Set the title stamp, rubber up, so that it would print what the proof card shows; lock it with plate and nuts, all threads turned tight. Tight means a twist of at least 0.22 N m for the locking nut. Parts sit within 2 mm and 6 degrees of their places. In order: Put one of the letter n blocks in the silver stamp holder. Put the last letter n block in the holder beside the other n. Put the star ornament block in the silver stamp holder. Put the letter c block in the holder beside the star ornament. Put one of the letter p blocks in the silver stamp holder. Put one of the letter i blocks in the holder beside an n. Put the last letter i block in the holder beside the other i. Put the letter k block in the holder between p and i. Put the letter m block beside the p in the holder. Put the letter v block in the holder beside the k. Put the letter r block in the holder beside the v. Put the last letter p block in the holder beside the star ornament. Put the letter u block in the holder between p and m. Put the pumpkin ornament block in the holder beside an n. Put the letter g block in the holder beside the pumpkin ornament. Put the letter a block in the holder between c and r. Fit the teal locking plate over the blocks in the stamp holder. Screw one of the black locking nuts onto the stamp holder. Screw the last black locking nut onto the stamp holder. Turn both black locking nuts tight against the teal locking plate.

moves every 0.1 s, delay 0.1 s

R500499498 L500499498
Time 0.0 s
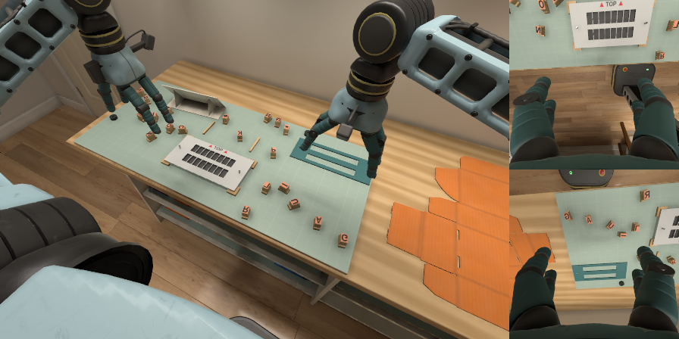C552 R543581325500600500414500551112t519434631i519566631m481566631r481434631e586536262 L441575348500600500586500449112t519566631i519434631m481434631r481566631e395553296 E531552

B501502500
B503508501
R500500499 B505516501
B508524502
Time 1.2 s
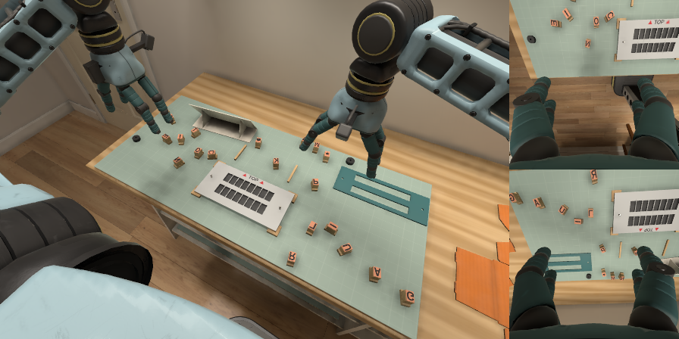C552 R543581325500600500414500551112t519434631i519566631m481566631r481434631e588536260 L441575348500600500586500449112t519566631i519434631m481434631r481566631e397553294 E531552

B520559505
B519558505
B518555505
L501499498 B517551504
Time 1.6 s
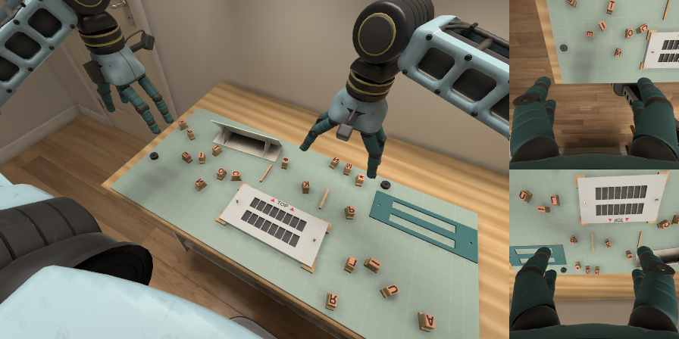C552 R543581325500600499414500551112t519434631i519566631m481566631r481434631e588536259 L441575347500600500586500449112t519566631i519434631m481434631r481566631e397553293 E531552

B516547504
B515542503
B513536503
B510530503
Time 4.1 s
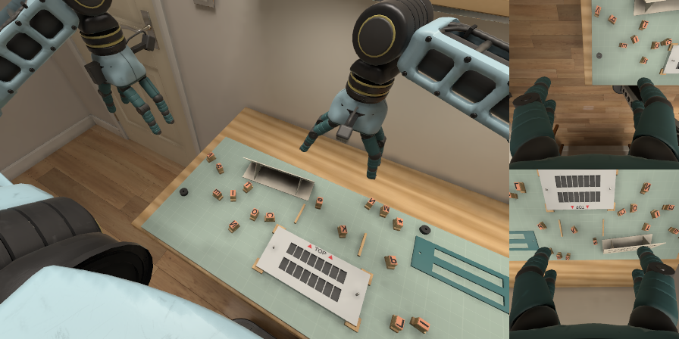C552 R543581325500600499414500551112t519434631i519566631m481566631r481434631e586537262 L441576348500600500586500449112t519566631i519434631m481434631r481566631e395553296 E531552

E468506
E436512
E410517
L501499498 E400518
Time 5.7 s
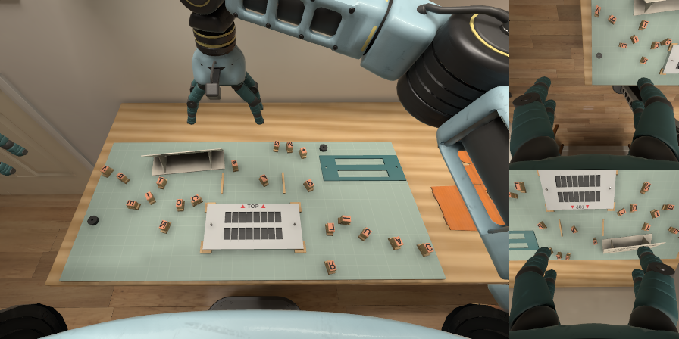C557 R488579334500600500400500499112t519434631i519566631m481566631r481434631e557534302 L389573301500600500600500500112t519566631i519434631m481434631r481566631e375551233 E500557

L514512506501514497500e500502503
L520517507501520496500e501505506
L525521509502525495500e501505508
L531525510502529494500e501507508
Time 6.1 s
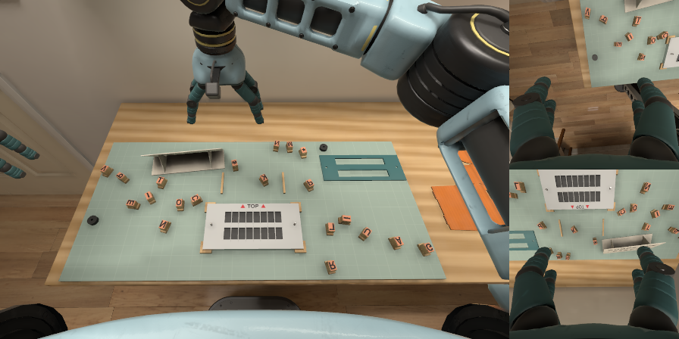C557 R488579334500600500400500499112t519434631i519566631m481566631r481434631e557534302 L392577303503600500599497486112t519566631i519434631m481434631r481566631e375551234 E500557

L536529510503534493500e501506509
L541531509504537491500e501505509
L545532507504540490500e501506510
L549533504505542490500e502507512
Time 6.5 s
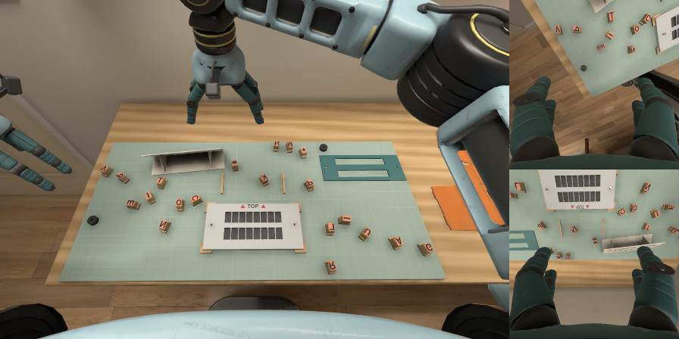C557 R488579334500600500400500499112t519434631i519566631m481566631r481434631e557534302 L403586307510599500587491452112t519566631i519434631m481434631r481566631e376553237 E500557

L551533501506543489500e502507512
L552532497507543488500e502506511
L551531494507543488500e502504512
L549528491508541488500e502503511
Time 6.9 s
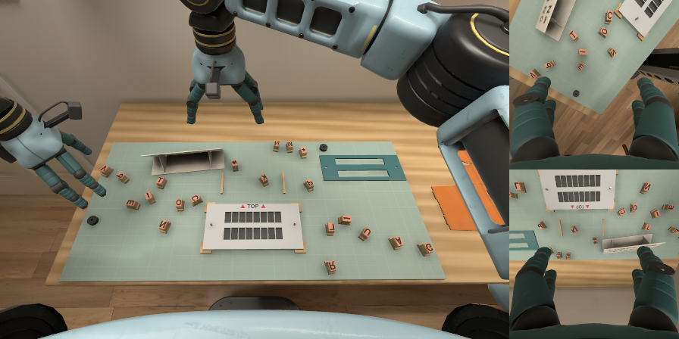C557 R488579334500600500400500499112t519434631i519566631m481566631r481434631e557534302 L420597308521598497553486416112t519566631i519434631m481434631r481566631e376554241 E500557

L545526488508538488500e502500510
L541523486507535488500e501500508
L537521485507531489500e501500507
L532518485506527490500e501500507
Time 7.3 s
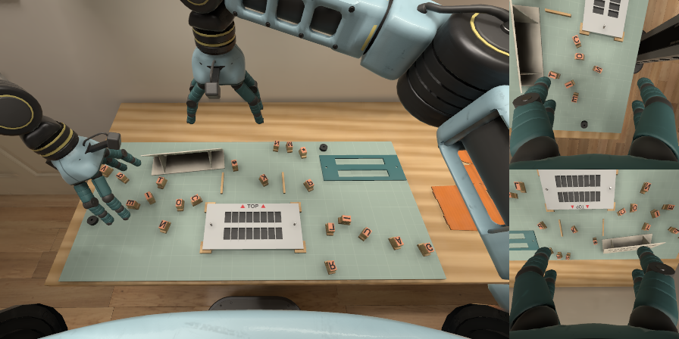C557 R488579334500600500400500499112t519434631i519566631m481566631r481434631e557534302 L433606306530595494514489402112t519566631i519434631m481434631r481566631e377555244 E500557

L527514486506523491500e501498506
L521511487505518493500e501499504
L516508490504514495500e501500504
L510505492502509496500
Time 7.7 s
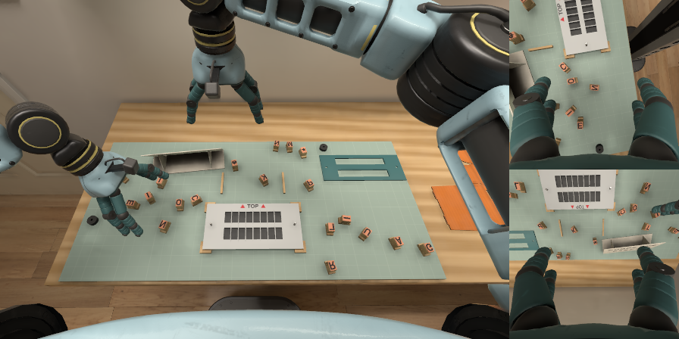C557 R488579334500600500400500499112t519434631i519566631m481566631r481434631e557534302 L444612301538592490482496402112t519566631i519434631m481434631r481566631e377554246 E500557

L506502495
hold
hold
hold
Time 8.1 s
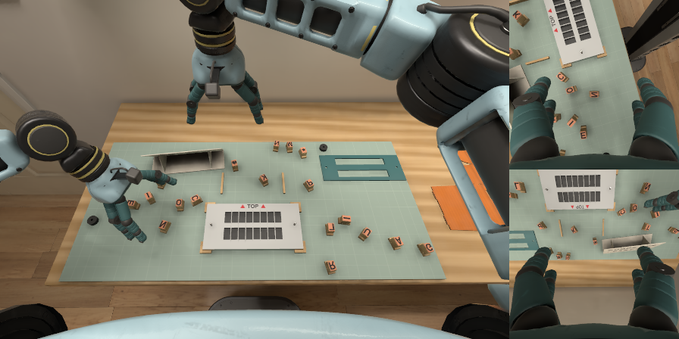C557 R488579334500600500400500499112t519434631i519566631m481566631r481434631e557534302 L447614299541590488472500404112t519566631i519434631m481434631r481566631e377555246 E500557

hold
hold
L501499498
L502499498
hold
hold
L501499499
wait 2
R503503500499503500500t500509500i500491500m500491500r500509500 L501500499t500490500i500510500m500510500r500490500
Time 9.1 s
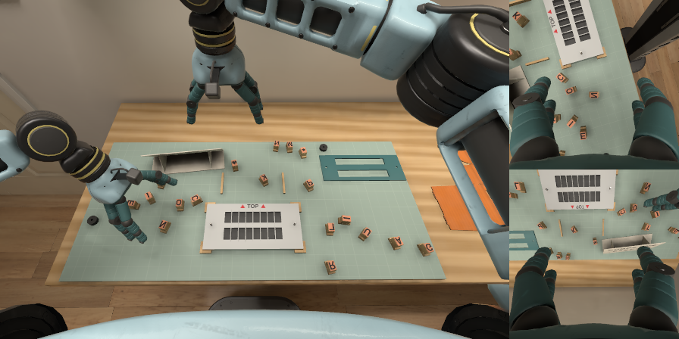C557 R488579334500600500400500499112t519434631i519566631m481566631r481434631e557534302 L447614299541590488472500404112t519566631i519434631m481434631r481566631e377555246 E500557

R505507503498507500500t500512500i500488500m500488500r500512500 L501502499t500488500i500512500m500512500r500488500
R507513506497513500500t500511500i500489500m500489500r500511500 L501504499t500489500i500511500m500511500r500489500
R510518510496518501500t500511499i500490499m500490499r500510499 L501506499t500489500i500511500m500511500r500489500
R512524513495523501500t500511500i500489500m500489500r500511500 L501508499t500489500i500511500m500511500r500489500
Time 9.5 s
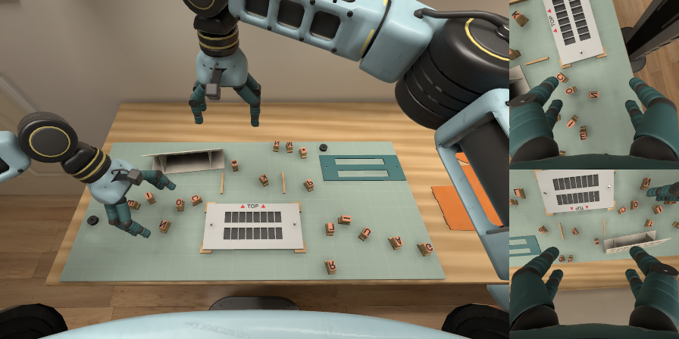C557 R489581335500600498400501506094t519445631i519556632m481556632r481444632e557536302 L447614299541590488472500404094t519555631i519444631m481444631r481556631e377555247 E500557

R515528515494527502500t500511500i500489500m500489500r500511500 L501509499t500489500i500511500m500511500r500489500
R516530517493529502500t500512500i500488500m500488500r500512500 L501510499t500489500i500511500m500511500r500489500
R517530517494530503500t500512500i500489500m500489500r500511500 L501510499t500489500i500511500m500511500r500489500
R517531518494530504500t500512500i500489500m500489500r500511500 L501510499t500489500i500511500m500511500r500489500
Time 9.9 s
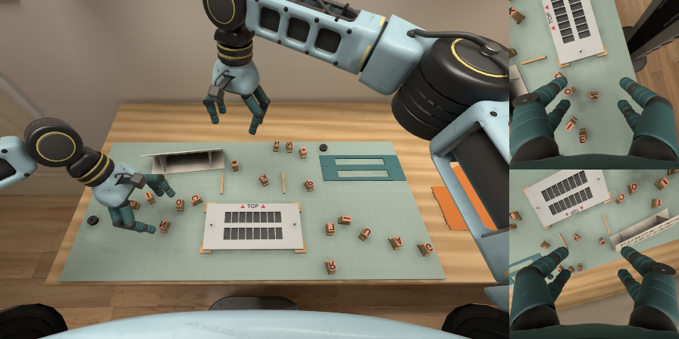C557 R493591341496599490408500538066t519460631i519542631m481542631r481458631e558541303 L447618299541590488472500404066t519540631i519458631m481458631r481542632e377556247 E500557

R517531518494530504500t500512500i500488500m500488500r500512500e509515500 L501510499t500488500i500511500m500511500r500489500
R518531518495529505500t500512500i500488500m500488500r500512500e511515500 L501510499t500488500i500512500m500512500r500488500
R518530518495529505500t500505500i500488500m500488500r500512500 L501511499t500494500i500512500m500512500r500488500
R518530519496530506500t500505500i500494500m500494500r500506500 L501510499t500494499i500506499m500506499r500494499
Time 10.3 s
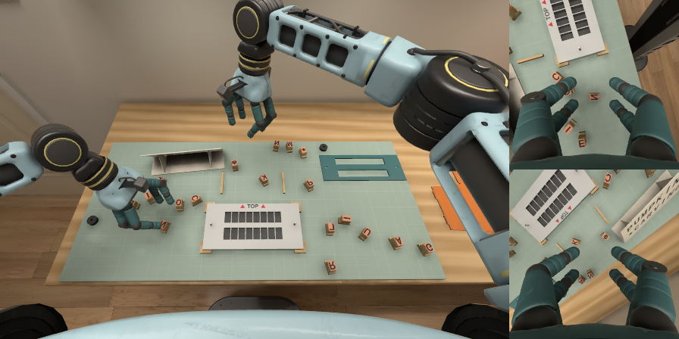C557 R498601347487598486426500567038t519475631i519529632m481529632r481471632e561546303 L447621299541590488472500404039t519526632i519470632m481470632r481530632e377557247 E500557

R519531519496530506500t500501500 L501510498i500506499m500506499r500494499
R519531519497530506500t500506499i500494498m500494498r500506498 L500510499t500494498i500506498m500506498r500494498
R520531519497530506500t500501500i500498500m500498500r500502500 L500510499t500499500i500503500m500503500r500497500
R520530518498530507500t500504499i500493498m500493498r500507498 L501510499t500496500i500506499m500506499r500494499
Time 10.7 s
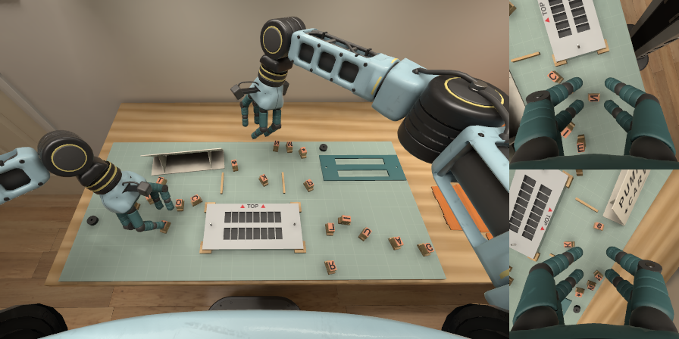C557 R504612354476596487454500589028t519479631i519523631m481523631r481477631e566553302 L447625299541590488472500404026t519521630i519478630m481478630r481522630e378558247 E500557

R520531518498529507500t500499500i500500501m500500501r500500501 L501510499t500502501i500499501m500499501r500501501
R521531518499529507500i500501500m500501500r500499500 L501510499
R520531518500529507500 L501510499i500498501m500498501
R520528517500528507500i500501500m500501500r500499500 L500508499501500501500t500501500r500501500
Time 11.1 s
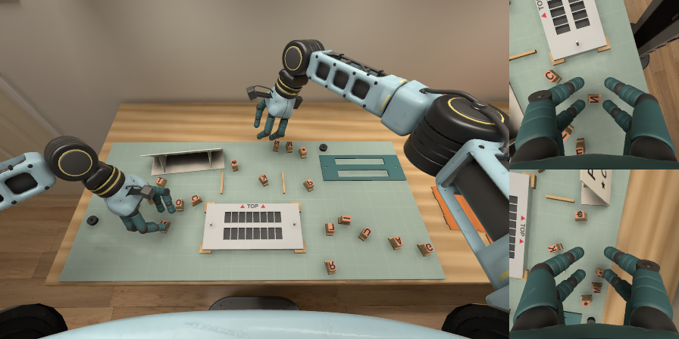C557 R510622361466594495486501599026t519479631i519521631m481521631r481479631e571559301 L447628299541590488472500404027t519522631i519479631m481479631r481521631e378560247 E500557

R518525515501525507500e514512494 L501506499
R515520511501520505500 L501505499
R511514507501514503500 L501506499
R506508504501508502500
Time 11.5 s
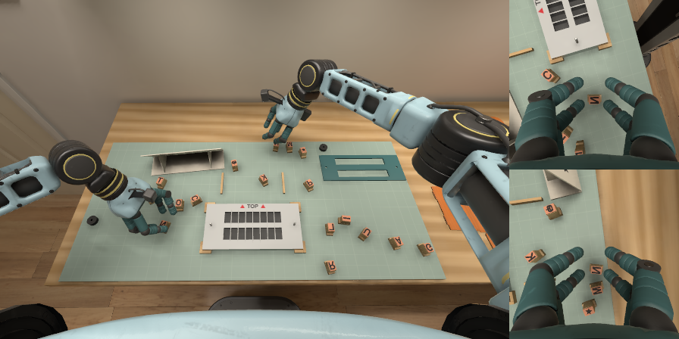C557 R515631366459591505514500599027t519479631i519522631m481522631r481478631e576564299 L447631299540591489472500404028t519522631i519478631m481478631r481522631e378561248 E500557

R503503501
hold
hold
hold
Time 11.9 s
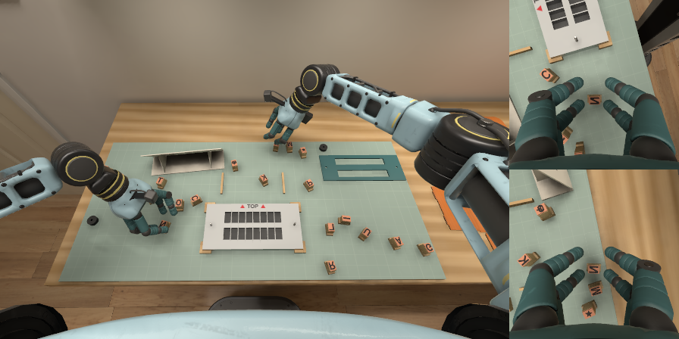C557 R516632367458591508518500598027t519479631i519522631m481522631r481478631e577565298 L447632299540591489472500404028t519522631i519478631m481478631r481522631e378561248 E500557

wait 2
R501499498
hold
R502499498
hold
R501499498
hold
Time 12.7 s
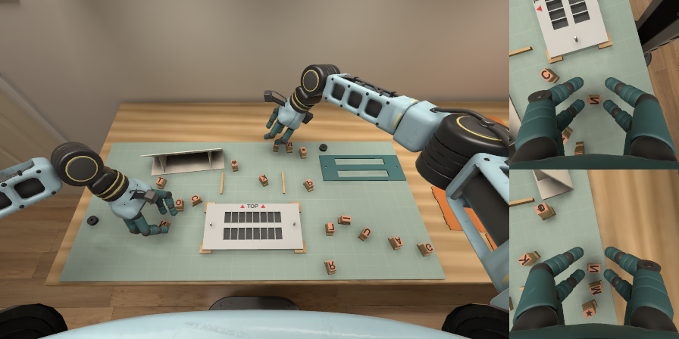C557 R516632367458591508518500598027t519479631i519522631m481522631r481478631e577565298 L447632299540591489472500404028t519522631i519478631m481478631r481522631e378561248 E500557

hold
R500503499500501500500t500497500i500502500m500502500r500498500 L500504498t500502500i500498500m500498500r500502500
R500507499500503500500 L500508498
R499513499500504500500 L500513498499499500500r500502500
R499517499500505500500 L500517498
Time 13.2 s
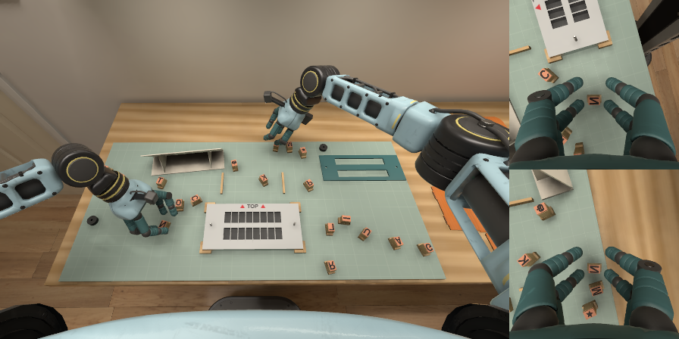C557 R516633367459591508519500598030t519477631i519523631m481523631r481477631e577566298 L447633299540591488472500404030t519523631i519477631m481477631r481523631e378562248 E500557

R499518499 L500518498
R500516498 L501516498500499500500
R501512498 L501512499
R501507499 L501508499
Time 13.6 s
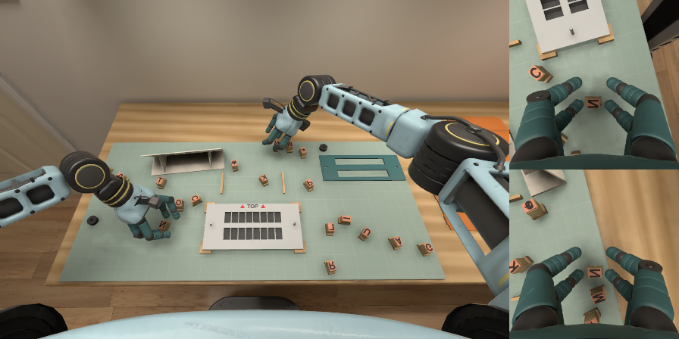C557 R515638367459591510523500597032t519476631i519524631m481524631r481476631e575568297 L447638298541591488473499404032t519524631i519476631m481476631r481524631e379564248 E500557

R501504499
hold
hold
hold
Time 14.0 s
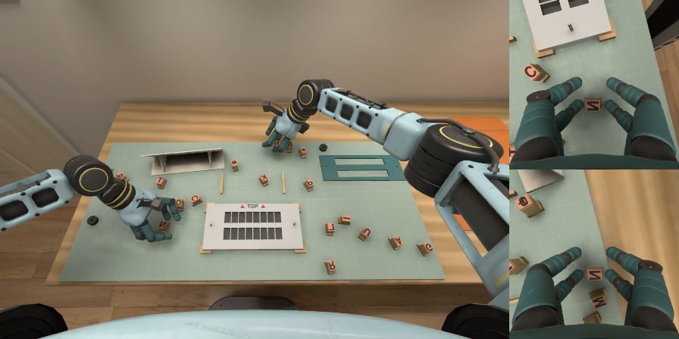C557 R515641367459591510524500597032t519476631i519524631m481524631r481476631e575569297 L447641298541591488474499404032t519524631i519476631m481476631r481524631e379565248 E500557

Rt500504500i500495500m500495500r500505500
R501500499
Rt500504500
Rt500504500i500495500m500495500r500505500
Rt500504500
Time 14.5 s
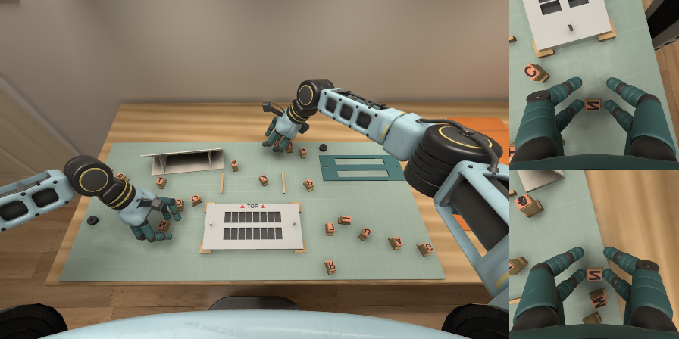C557 R515641367459591510524500597024t519479631i519520631m481520631r481480631e574569297 L447641298541591488474499404032t519524631i519476631m481476631r481524631e379565248 E500557

Ri500495499m500495499r500505499
R501495498t500507497i500488495m500487495r500513495
R501490498t500512495i500481491m500479491r500521491
R501482499t500509496i500485493m500481492r500519492
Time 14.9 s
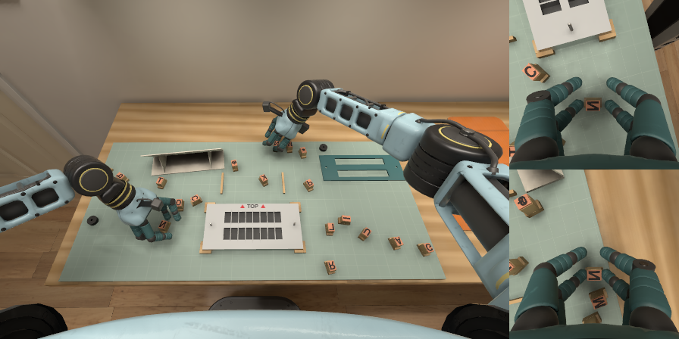C557 R515641367459591510524500597014t519484630i519514630m481517631r481483631e575569297 L447641298541591488474499404032t519524631i519476631m481476631r481524631e379565248 E500557

R500475498t500504498i500493497m500483493r500516493
R495470490499499500500t500493504i500512506m500500501r500500501
R490470480498498499500
R481479463497496498500i500511505e515487500
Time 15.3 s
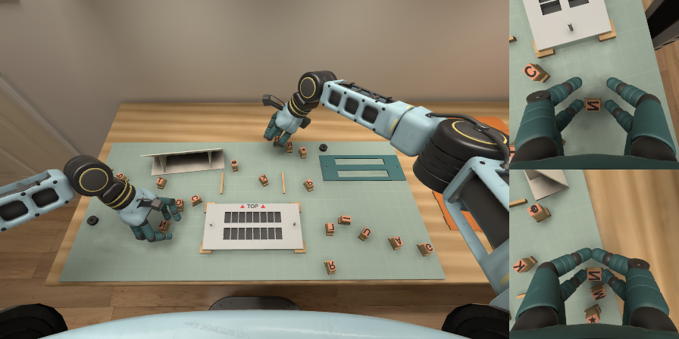C557 R515635367459591510524500597000t519491627i519504625m481516631r481484630e578566298 L447641298541591488474499404032t519524631i519476631m481476631r481524631e379565248 E500557

R473488447496494496500m500498500r500502500
R464496431495492495500m500497499
R458499421494490494500r500503499
R455501416494490493500m500496499e490496504
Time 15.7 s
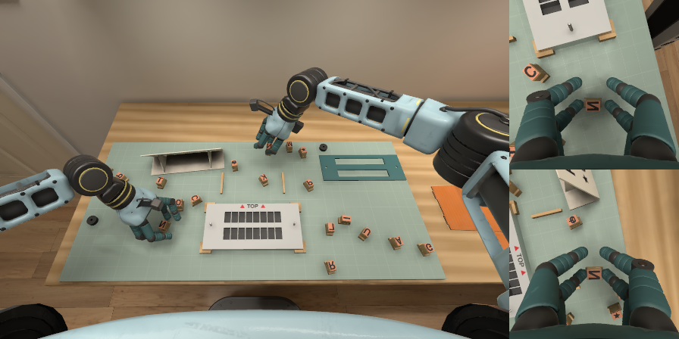C557 R507628351462593504518503598015t519484631i519515631m481518632r481482632e583562297 L447641298541591488474499404032t519524631i519476631m481476631r481524631e379565248 E500557

R455500415494489493500r500504499
R458501419495490493500
R462501426495491494500m500496499r500504499
R470504441496493495500r500505499
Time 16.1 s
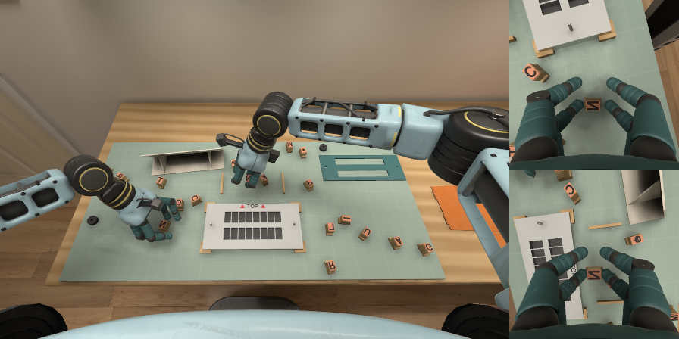C557 R492629324470595495507507599015t519484631i519516631m481518632r481482632e579562299 L447641298541591488474499404032t519524631i519476631m481476631r481524631e380565249 E500557

R478507457497494497500m500495499
R488506474m500495498r500505498
R495504487
Rr500505498
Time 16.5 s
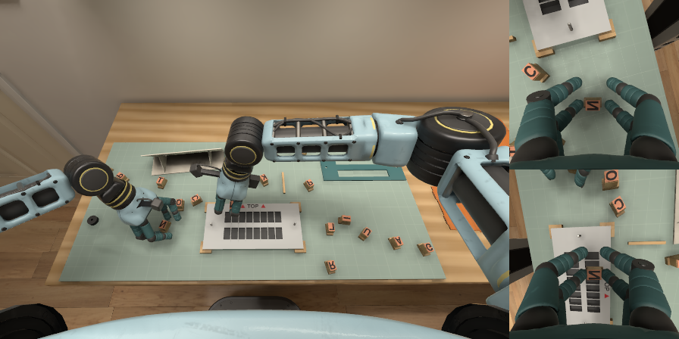C557 R484631309475596490501510599015t519484631i519516631m481518632r481483632e572564300 L447641298541591488474499404032t519524631i519476631m481476631r481524631e380565249 E500557

Rm500494498
Rr500506498
hold
R501503499
R502510498499500499500
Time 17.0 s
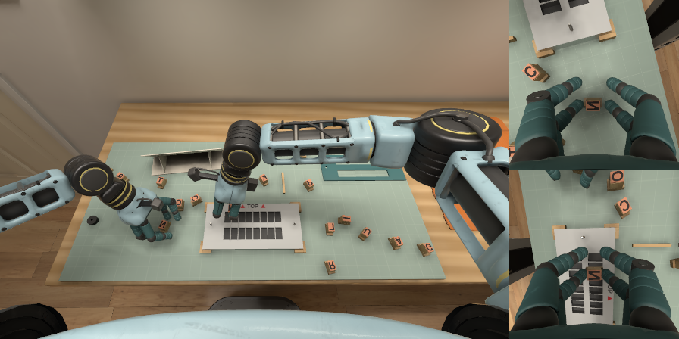C557 R484631307475596490500511599015t519484631i519516631m481517631r481483631e571564300 L447641298541591488474499404032t519524631i519476631m481476631r481524631e380565249 E500557

R503515497m500493498r500506498
R503516497r500507498e498505499
R503514498e499503499
R502509499
